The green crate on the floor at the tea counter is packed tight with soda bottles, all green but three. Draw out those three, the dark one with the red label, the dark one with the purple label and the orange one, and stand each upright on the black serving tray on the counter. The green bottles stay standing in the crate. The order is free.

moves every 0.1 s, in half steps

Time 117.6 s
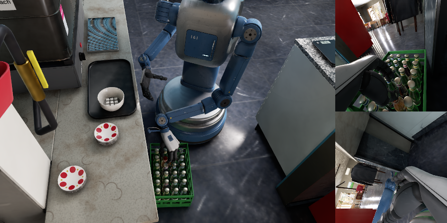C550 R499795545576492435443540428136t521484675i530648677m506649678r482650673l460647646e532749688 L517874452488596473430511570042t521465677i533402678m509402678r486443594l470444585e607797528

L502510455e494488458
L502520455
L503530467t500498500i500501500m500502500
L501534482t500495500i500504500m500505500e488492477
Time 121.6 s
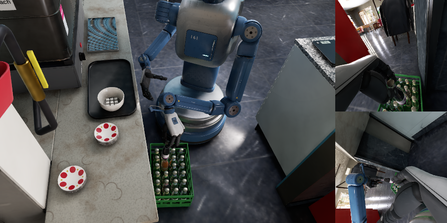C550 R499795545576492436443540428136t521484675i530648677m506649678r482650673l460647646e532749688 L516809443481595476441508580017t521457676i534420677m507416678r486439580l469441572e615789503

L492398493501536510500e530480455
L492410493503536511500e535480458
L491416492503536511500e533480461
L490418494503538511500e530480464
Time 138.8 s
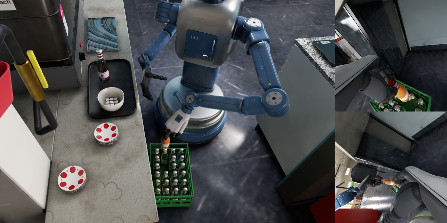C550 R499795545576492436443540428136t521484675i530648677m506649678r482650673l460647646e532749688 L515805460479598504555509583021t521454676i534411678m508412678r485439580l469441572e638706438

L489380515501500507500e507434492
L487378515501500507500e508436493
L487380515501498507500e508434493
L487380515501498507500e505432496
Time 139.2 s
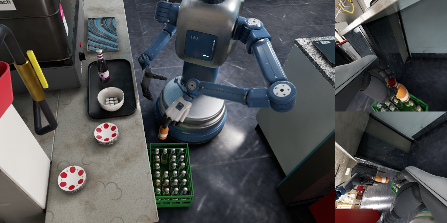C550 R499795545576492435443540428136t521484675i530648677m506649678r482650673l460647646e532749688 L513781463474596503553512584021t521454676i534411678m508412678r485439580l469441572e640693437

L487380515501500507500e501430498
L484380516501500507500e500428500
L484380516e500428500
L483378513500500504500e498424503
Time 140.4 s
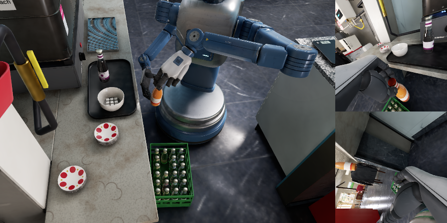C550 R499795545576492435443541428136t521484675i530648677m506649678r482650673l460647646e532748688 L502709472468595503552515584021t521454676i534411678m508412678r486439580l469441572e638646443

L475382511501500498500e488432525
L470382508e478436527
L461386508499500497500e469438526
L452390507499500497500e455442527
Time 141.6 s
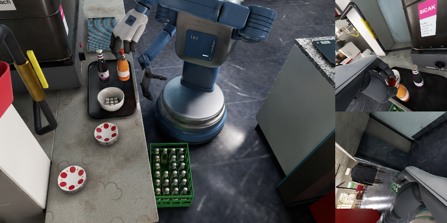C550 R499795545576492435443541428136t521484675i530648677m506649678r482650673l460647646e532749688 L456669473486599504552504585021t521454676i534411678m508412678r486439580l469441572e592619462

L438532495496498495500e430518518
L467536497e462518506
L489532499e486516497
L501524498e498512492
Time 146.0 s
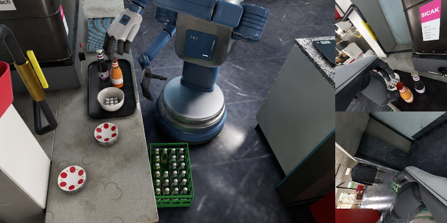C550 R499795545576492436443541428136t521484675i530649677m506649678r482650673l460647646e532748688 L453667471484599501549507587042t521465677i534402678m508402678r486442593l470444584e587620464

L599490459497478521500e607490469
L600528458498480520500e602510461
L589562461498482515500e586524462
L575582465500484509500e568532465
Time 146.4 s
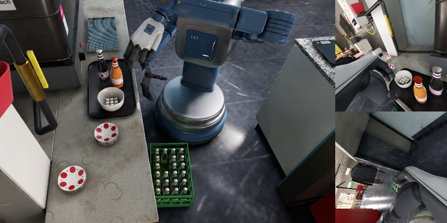C550 R499795545576492435443541428136t521484675i530648677m506649678r482650673l460647646e532748688 L473672461468595494533517593042t521465677i534402678m508402678r486443594l469444585e608620457

L565594470500486504500e550538469
L560598472501488503500e540542470
L556602474502490501500e535544471
L552604477500492500500e527548472
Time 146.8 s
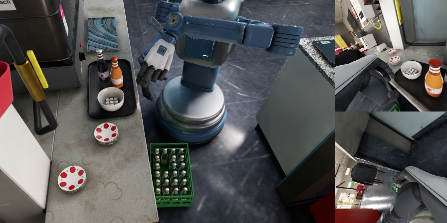C550 R499795545576492436443541428136t521484675i530648677m506649678r482650673l460647646e532749688 L484693455465593492524517595042t521465677i534402678m508402678r486443594l469444585e618628450

L549604479500492500500e522550473
L546604480501492498500e519552474
L544606479501492498500e516552477
L542606478501492498500e513554477
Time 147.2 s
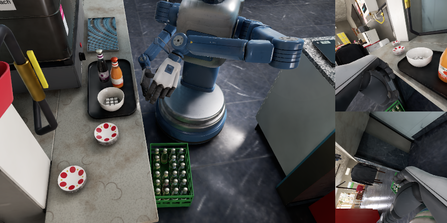C550 R499795545576492435443541428136t521484675i530649677m506649678r482650673l460647646e532749688 L493715450466593490519517597042t521465677i534402678m508402678r486443594l469444585e623639445

L541606480503490499500e508558477
L539606481503488499500e506560478
L537606480501488498500e499560481
L537606480501486498500e496566482
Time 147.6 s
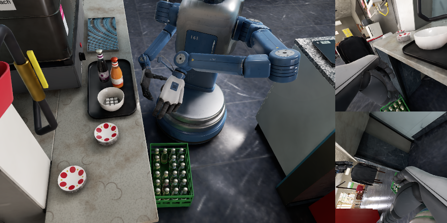C550 R499795545576492435443541428136t521484675i530649677m506649678r482650673l460647646e532749688 L500734446467594489513516598042t521465677i534402678m508402678r486443594l469444585e625651441

L535604479500484500500e493564484
L534606480500482500500e490568485
L532608479501482498500e484570488
L531608478501480498500e484572488
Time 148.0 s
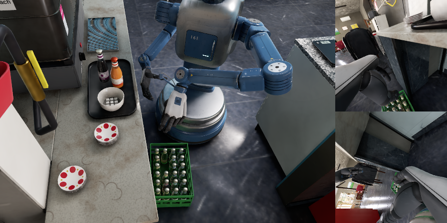C550 R499795545576492435443541428136t521484675i530648677m506649678r482650673l460647646e532749688 L508760440468594486500514599042t521465677i534402678m508402678r486443594l469444585e623665438

L529608477499476497500e478572490
L526608478499474497500e471580495
Re498504503 L523608479501472498500e469582498
Re497500501 L522608478501470498500e468582500
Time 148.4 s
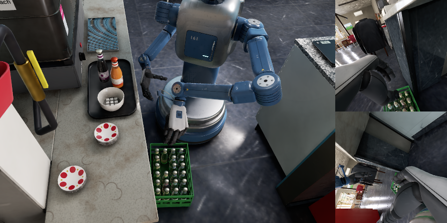C550 R499795545576492435443541428136t521484675i530648677m506649678r482650673l460647646e532749688 L513783435472594482481513597042t521465677i534402678m508402678r486443594l469444585e619682436

L518606476501468498500e465586505
L517610478501466498500e460588510
L516612477501466498500e460590514
L515610478501466498500e462590518
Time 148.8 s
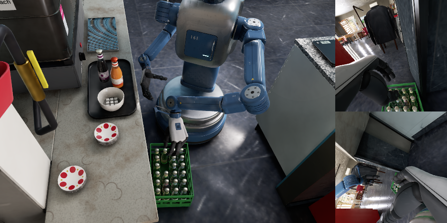C550 R499795545576492435443541428136t521484675i530648677m506649678r482650673l460647646e532749688 L517806429478595477459512590042t521465677i534402678m508402678r486443594l469444585e611699438

L515608478501466498500e462590522
L512608479500468500500e465588526
L510606483500472500500e465584529
L509606484500476500500e480598535
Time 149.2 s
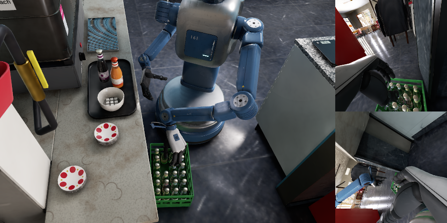C550 R499795545576492435443541428136t521484675i530648677m506649678r482650673l460647646e532748688 L519829425484595474440511579042t521465677i534402678m508402678r486443594l469444585e605717443

L506606485500478500500e500626548
L508610486500480500500e511642561
L508612491497486501500e512640571
L506610494497490501500e507628577
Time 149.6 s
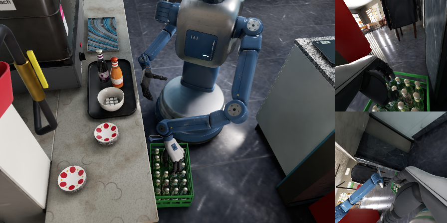C550 R499795545576492435443541428136t521484675i530648677m506649678r482650673l460647646e532748688 L521850422488596474431511572042t521465677i534402678m508402678r486443594l469444585e605744454

L503600499e503608575
L502582501e503582564
L502556501e501550542
L500532500
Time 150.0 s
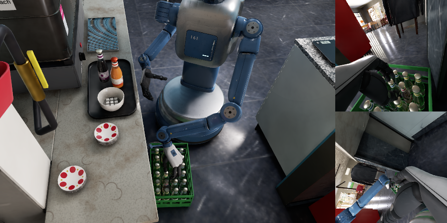C550 R499795545576492436443541428136t521484675i530648677m506649678r482650673l460647646e532749688 L522868422489596473429512570042t521465677i534402678m508402678r486443594l469444585e605761467

L498510499
hold
L500496500499500502500
hold
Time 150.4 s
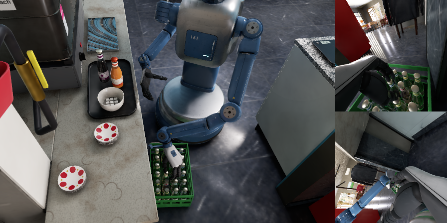C550 R499795545576492435443541428136t521484675i530648677m506649678r482650673l460647646e532749688 L521869422488595472429511570042t521465677i534402678m508402678r486443594l469444585e604762468

L499500497
L498504492
L496508486
L492518477
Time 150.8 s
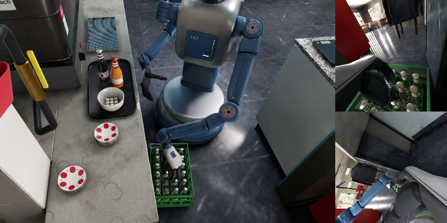C550 R499795545576492435443541428136t521484675i530648677m506649678r482650673l460647646e532749688 L520871420488595473429511570042t521465677i534402678m508402678r486443594l469444585e603762469

L491528472
L491536474
L494540483t500498500i500503500m501503500
L499538490t500495500i500506500m501506500e472510521
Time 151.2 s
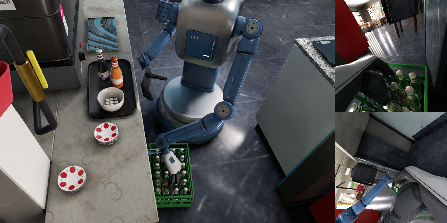C550 R499795545576492435443541428136t521484675i530648677m506649678r482650673l460647646e532749688 L519879415488596473429511570039t521464677i534404678m509404678r486443594l469444585e597765473

L499530497t500495500e477508517
L500522500t500495500i500506500m500506500e484508516
L501516503t500496500i500506500m500506500e488508514
L502508501t500496500i500506500m500506500
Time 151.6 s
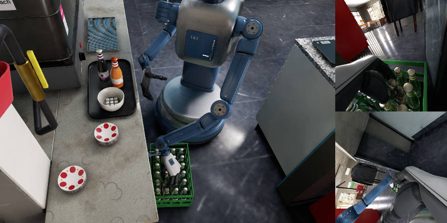C550 R499795545576492435443541428136t521484675i530648677m506649678r482650673l460647646e532748688 L519884415488595473429511570025t521458677i534412678m509412678r486443594l469444585e593766476

Lt500501500i500506500m500506500
Li500501500m500506500
Lt501489497i499504498m499504497r500500499l501500499
Lt502473492i498510496m499509495r500500496l501500496
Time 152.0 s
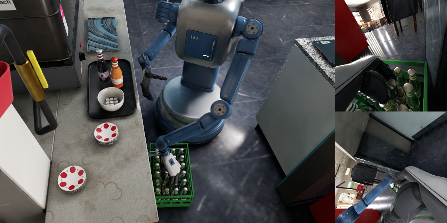C550 R499795545576492435443541428136t521484675i530648677m506649678r482650673l460647646e532749688 L519884415488595473429511570021t522458676i534415678m509415678r486443593l470444584e593766476

Lt503469490i498513495m499511494
Lt502472491r500500496l501499496
Li497514495r500500496l501499496
Lr500499496
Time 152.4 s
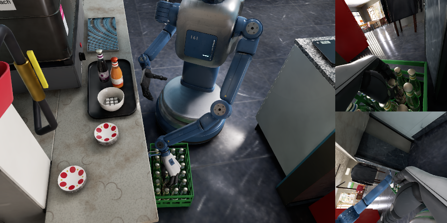C550 R499795545576492435443541428136t521484675i530648677m506649678r482650673l460647646e532749688 L519884415488595473429511570020t521456676i533415678m509415678r486443587l470443578e593766476

Lr500499496l500499497
L497498501r500499496l500499497
hold
Lr499499497l500499497
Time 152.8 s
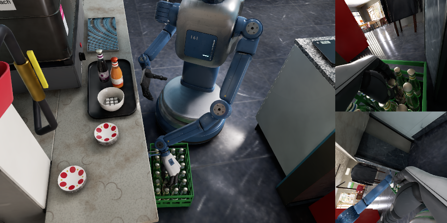C550 R499795545576492435443541428136t521484675i530648677m506649678r482650673l460647646e532749688 L518884415488595473429511570020t521456676i533415678m509415678r486442583l470442575e592766477

L500498500
Lr500498498l500499498
hold
L500492500r500498498
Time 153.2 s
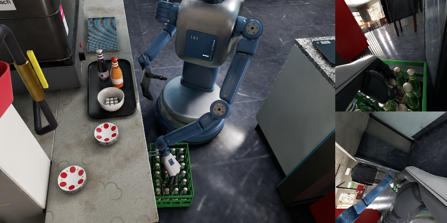C550 R499795545576492435443541428136t521484675i530649677m506649678r482650673l460647646e532749688 L518884415488595473429511570020t521456676i533415678m509415678r486441581l469441573e592766477

L500484500
L500470500t503471490i498515495m499513494r499498499
L501458498t503467488i498517494m499515493
L503438499t504464486i497518493m499516492
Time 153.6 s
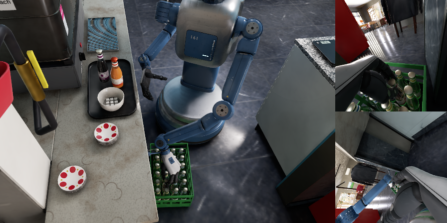C550 R499795545576492436443541428136t521484675i530648677m506649678r482650673l460647646e532749688 L518878415488595472429512570019t521456676i534415678m508415678r486439580l469441572e595765474

L501418498t504462485i497519493m500517492e535468458
L500400500e538458450
L498390499e538454450
L501384498e536456453
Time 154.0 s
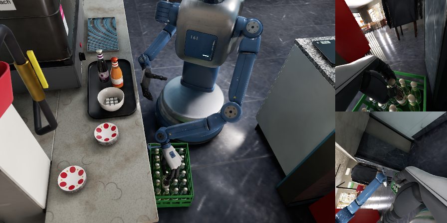C550 R499795545576492435443541428136t521484675i530648677m506649678r482650673l460647646e532749688 L518858415488595472429512570019t521455676i535415678m510415678r486439580l469441572e604758464

L499382497e531454458
L501382498e527452460
L498382499e523452463
L499382502500504500500e525452464
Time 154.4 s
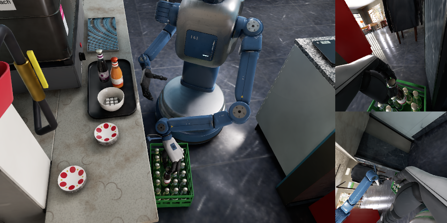C550 R499795545576492436443541428136t521484675i530648677m506649678r482650673l460647646e532748688 L518834415487595472430511570019t521455676i535415678m510415678r486439580l469441572e610748456

L498382508500508500500e524450465
L498382515500514500500e528448467
L494384522502518501500e529446468
L491386527502522501500e529446468
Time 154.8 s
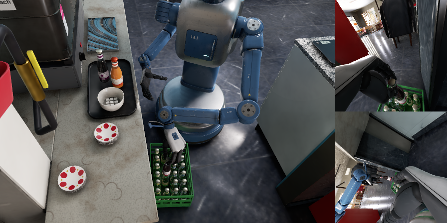C550 R499795545576492436443540428136t521484675i530648677m506649678r482650673l460647646e532748688 L517811419484595473438511577019t521455676i535415678m510415678r486439580l469441572e617737449

L491386532501526503500e531442469
L491386536499530502500e532440472
L493388537499534502500t506463486i495519493m498518491e533438475
L489392540501536503500e533440478
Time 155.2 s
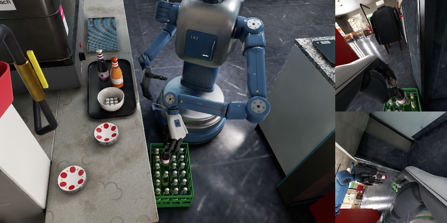C550 R499795545576492436443540428136t521484675i530648677m506649678r482650673l460647646e532748688 L515791425478595476453511588019t521455676i534415678m509415678r486439580l469441572e623725443

L488392541502536504500e535440479
L487390543502538504500e534436480
L488392546501538503500e533436482
L488392546501538503500e531438486
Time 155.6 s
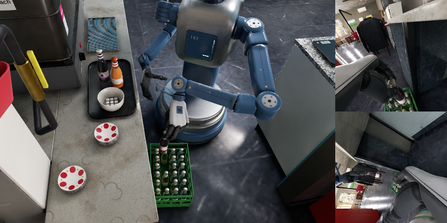C550 R499795545576492436443540428136t521484675i530648677m506649678r482650673l460647646e532749688 L512767436471594484480511597019t522455676i533414678m509415678r486439580l469441572e630713439

L485392547502536504500e527440488
L483390546502534504500e522440490
L481392546503534502500e514442492
L481392546502532501500e506444494
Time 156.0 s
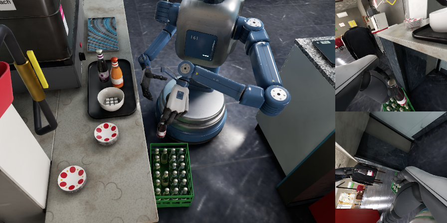C550 R499795545576492436443540428136t521484675i530648677m506649678r482650673l460647646e532749688 L509749444467594491501510600019t522455676i533414678m509415678r486439580l469441572e634700437

L479392545502528501500e502440492
L478390547501526503500e494438494
L476392546502522501500e484442496
L474390545502520501500e477442496
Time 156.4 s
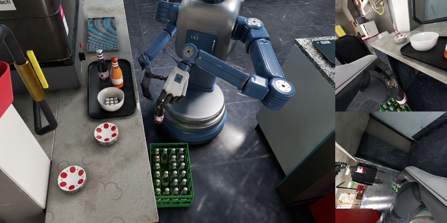C550 R499795545576492436443540428136t521484675i530648677m506649678r482650673l460647646e532748688 L504724455467594498521509597019t522455676i533414678m509415678r486439580l469441572e632688436

L473394547502518501500t504463485e473442499
L473394547500516500500e464436503
L472392546501512498500
L470394545499510497500
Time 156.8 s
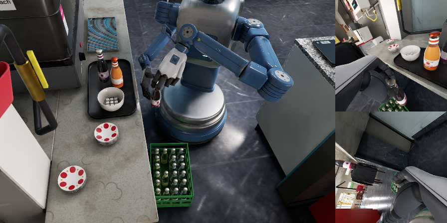C550 R499795545576492435443541428136t521484675i530648677m506649678r482650673l460647646e532749688 L498703465468595502531509595019t521455676i533414678m509415678r486439580l469441572e624675436

L468392544499508497500
L464398547e441428515
L461400549499504497500e436428519
L454402550499504497500e433428524
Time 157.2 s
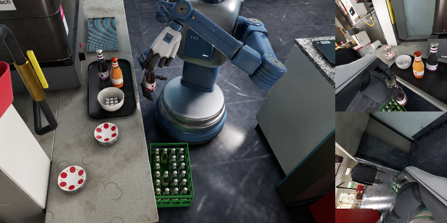C550 R499795545576492435443541428136t521484675i530649677m506649678r482650673l460647646e532748688 L490683475470595502535509593019t521455676i533414678m509415678r486439580l469441572e611660440

L449408549499506497500
L439414551498504499500e438412541
L432422551497504498500e450380556
L420434551e447384564
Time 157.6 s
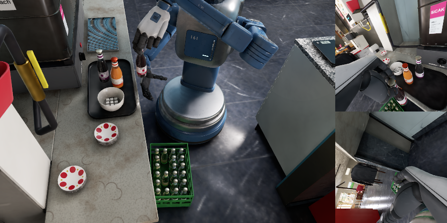C550 R499795545576492436443541428136t521484675i530649677m506649678r482650673l460647646e532749688 L476667485473596502538509592019t521455676i533414678m509415678r486439580l469441572e597641448

L412448549497504501500e430426559
L403472546497504501500e417458554
L398490541e426444566
L400508538496502502500t503464486e442426578
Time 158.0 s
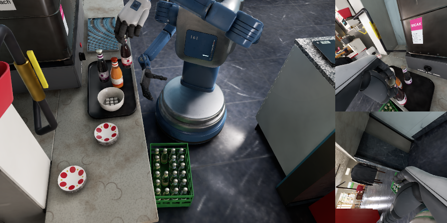C550 R499795545576492435443541428136t521484675i530649677m506649678r482650673l460647646e532748688 L458662494475597502540508591019t522455676i533414678m509415678r486439580l469441572e581626462

L412520533e455422583
L436530524e470438568
L464536512e482468540
L487534502e491494511
